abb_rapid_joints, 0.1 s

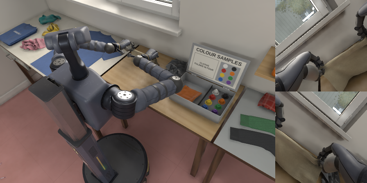R joints 71 17 -88 97 5 -78 88, 635 19 104, 50 3 -87, 87 2 50, 0, tips 16 45 121, 23 59 125, 6 58 124, -10 43 56, -22 42 51. L joints 85 57 -106 109 6 -44 94, 639 225 103, 49 -8 -87, -86 8 -50, 0, tips 17 -44 122, 23 -58 125, 7 -56 124, -10 -43 56, -22 -42 51. Torso joints 601. Base. Camera -259 -649 1006, 47 47 -75, 61 -79 -11
T_ROB_R: MoveAbsJ [70.8,17.3,-88.1,96.8,4.6,-77.9,87.6], vmax, fine, tool0;
T_ROB_R: g_MoveTo 0.0;
T_ROB_R: Set_thumb [16.2,44.9,121.3];
T_ROB_R: Set_index [23.4,58.9,124.8];
T_ROB_R: Set_middle [6.1,57.7,124.2];
T_ROB_R: Set_ring [-10.2,43.0,56.1];
T_ROB_R: Set_little [-22.0,41.8,50.9];
T_ROB_L: MoveAbsJ [85.1,56.6,-105.9,108.9,5.8,-44.4,93.9], vmax, fine, tool0;
T_ROB_L: g_MoveTo 0.0;
T_ROB_L: Set_thumb [16.7,-44.2,122.2];
T_ROB_L: Set_index [23.1,-58.4,125.0];
T_ROB_L: Set_middle [6.5,-56.2,124.2];
T_ROB_L: Set_ring [-10.4,-43.2,55.6];
T_ROB_L: Set_little [-22.0,-41.8,51.0];
Set_torso [601.0];
Set_base [0.0,0.0,0.0];

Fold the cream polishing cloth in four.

T_ROB_R: MoveAbsJ [70.4,17.6,-91.3,99.0,-4.7,-79.9,92.2], vmax, fine, tool0;
T_ROB_R: Set_thumb [17.3,57.0,116.1];
T_ROB_R: Set_index [21.9,50.1,121.7];
T_ROB_R: Set_middle [5.3,51.0,120.9];
T_ROB_R: Set_ring [-10.7,42.6,55.8];
T_ROB_R: Set_little [-21.6,41.9,50.8];
T_ROB_L: MoveAbsJ [79.5,58.1,-102.6,111.2,-8.9,-47.4,101.7], vmax, fine, tool0;
T_ROB_L: Set_thumb [17.5,-58.0,115.9];
T_ROB_L: Set_index [21.9,-50.2,121.8];
T_ROB_L: Set_middle [6.1,-48.9,121.0];
T_ROB_L: Set_ring [-10.6,-43.0,55.5];
T_ROB_L: Set_little [-21.4,-41.2,51.6];
